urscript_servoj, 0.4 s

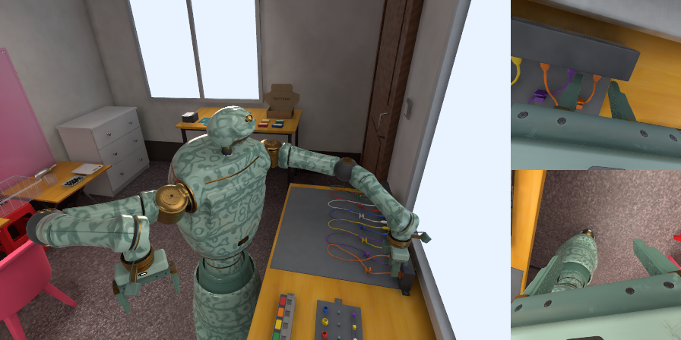R joints 71 109 -37 132 -110 123 -173, 298 -427 258, -1 1 -100, -36 -93 -1, 110. L joints 98 27 -97 56 118 -95 88, 659 251 62, 3 3 -100, 50 -87 -1, 41. Torso joints 231. Base. Camera 825 -556 860, -63 61 -48, 71 70 -5
servoj([1.2335, 1.9108, -0.6531, 2.3006, -1.9119, 2.1432, -3.0108]) # right
rq_move(0) # right
servoj([1.7144, 0.4742, -1.6912, 0.9825, 2.0540, -1.6583, 1.5423]) # left
rq_move(161) # left
set_torso([0.231])
set_base([0.000, 0.000, 0.0000])

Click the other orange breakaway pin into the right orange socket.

servoj([1.2328, 1.9100, -0.6526, 2.3003, -1.9125, 2.1434, -3.0106]) # right
servoj([1.9183, 0.6822, -1.7340, 1.5552, 2.1437, -1.7797, 1.9366]) # left
set_base([0.000, 0.000, -0.0001])
